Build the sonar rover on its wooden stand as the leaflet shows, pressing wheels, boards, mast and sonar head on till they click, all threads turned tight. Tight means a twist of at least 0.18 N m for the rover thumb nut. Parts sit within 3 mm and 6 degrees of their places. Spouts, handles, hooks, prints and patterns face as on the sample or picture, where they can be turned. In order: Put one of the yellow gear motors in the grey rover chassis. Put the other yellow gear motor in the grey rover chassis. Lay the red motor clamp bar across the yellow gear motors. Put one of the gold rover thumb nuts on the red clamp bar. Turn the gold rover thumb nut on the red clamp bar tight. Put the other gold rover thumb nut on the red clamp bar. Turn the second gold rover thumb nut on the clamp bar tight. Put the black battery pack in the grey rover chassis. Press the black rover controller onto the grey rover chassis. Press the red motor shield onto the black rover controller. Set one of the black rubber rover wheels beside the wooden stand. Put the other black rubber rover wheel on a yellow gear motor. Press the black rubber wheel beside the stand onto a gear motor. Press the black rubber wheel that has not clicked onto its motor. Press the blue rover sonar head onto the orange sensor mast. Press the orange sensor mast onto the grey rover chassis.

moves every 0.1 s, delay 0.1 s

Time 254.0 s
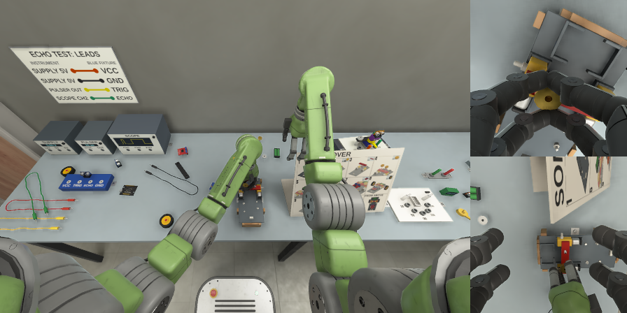C552 R552628362500600500501500400074t518455646i518545647m482545647r482455647e550593290 L511679352500600500592500539000t519504645i518494646m482498645r482505645e473625284 E500552

Lt500494496i500513493m500509494r500489494
Lt500503500i500501498m500497499r500500499
Lt500509501i500493500m500489502r500508501
Lt500509502i500492501m500488503r500509502
Lt500506501m500489503r500509502
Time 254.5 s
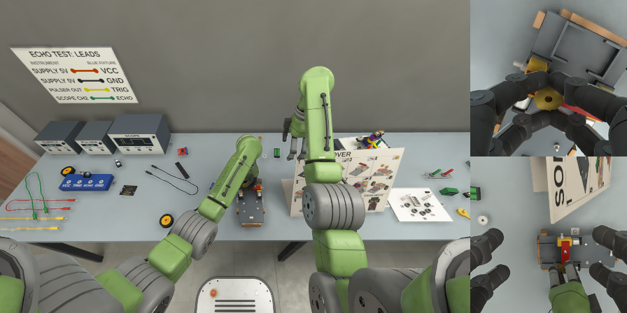C552 R552628362500600500501500400074t518455646i518545647m482545647r482455647e550593290 L511679352500600500592500539003t519510646i518491646m482492645r482509646e473625284 E500552

Lm500492502r500504501
Lt500501500m500498500
L500499498500498500500
L500499498500486500500m500502499
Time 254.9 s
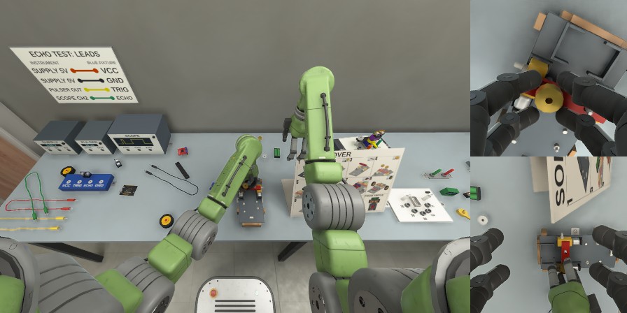C552 R552628361500600500501500400074t518455646i518545647m482545647r482455647e550593289 L511679352500600500592500540012t519514647i518486647m482484647r482515647e473625284 E500552

L499499499500471500500
L499499499500455500500
L499498499500445500500
L499499499500441500500
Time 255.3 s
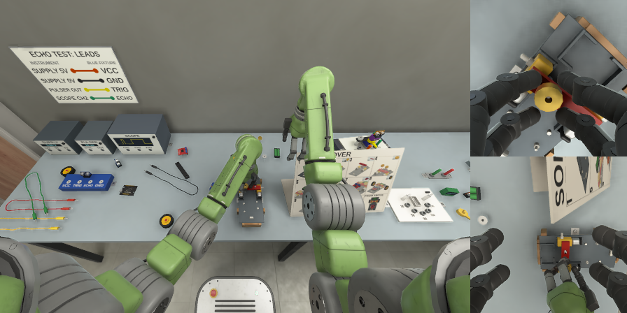C552 R552628361500600500501500400074t518455646i518545647m482545647r482455647e550593289 L511679351500600500564500577013t519514647i518486647m482485646r482515647e473623284 E500552

L499499499500440500500
L500499499500439500500
L500499499500439500500
L499499499500439500500
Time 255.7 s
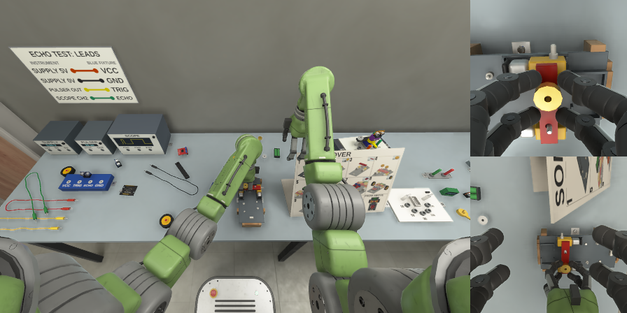C552 R552628361500600500501500400074t518455646i518545647m482545647r482455647e550593289 L511678351500600500483500599013t519514647i518486647m482486646r482515647e473620284 E500552

L499499499500440500500
L499499499500439500500
L499500499500440500500
L499500499500439500500
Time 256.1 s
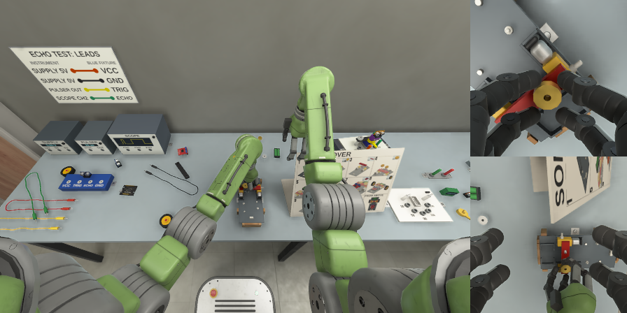C552 R552628361500600500501500400074t518455646i518545647m482545647r482455647e550593289 L511678352500600500414500552013t519514647i518486647m482486646r482515647e473617284 E500552

L500499499500439500500e500495501
L500499499500439500500
L500499499500440500500
L499499499500440500500
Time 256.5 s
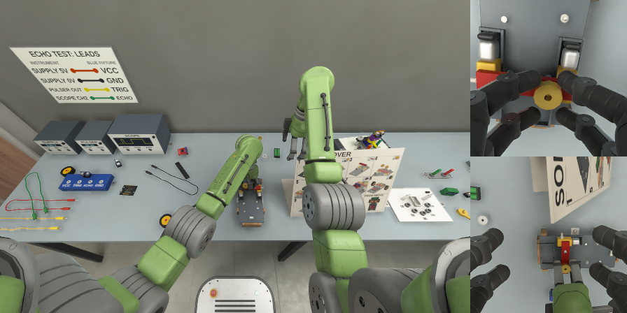C552 R552628361500600500501500400074t518455646i518545647m482545647r482455647e550593289 L511678351500600500402500479013t519514647i518486647m482486646r482515647e473615284 E500552

L499499499500440500500
L499499499500439500500
L499499499500439500500
L499499499501439499500
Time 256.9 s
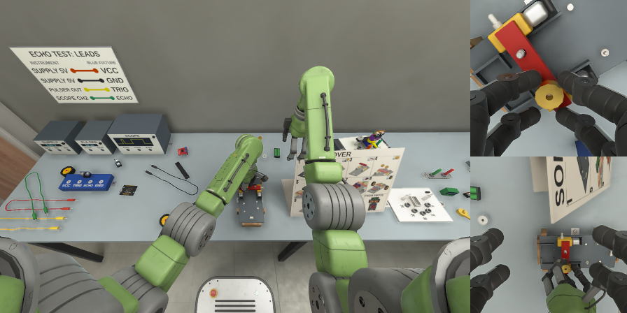C552 R552627361500600500501500400074t518455646i518545647m482545647r482455647e550593289 L511678352500600500461500408013t519514647i518486647m482486646r482515647e473610284 E500552

L499500499501439500500e500495500
L499500498500439500500
L500499499500440500500
L499499499500439500500e500499501
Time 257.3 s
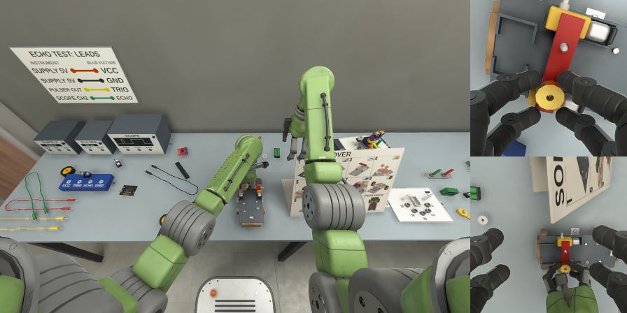C552 R552628361500600500501500400074t518455646i518545647m482545647r482455647e550593289 L511678351500600500545500411013t519514647i518486647m482486646r482515647e473607284 E500552

L499499499500439500500
L499500499500439500500
L500498499500441500500
L499499498500449500500
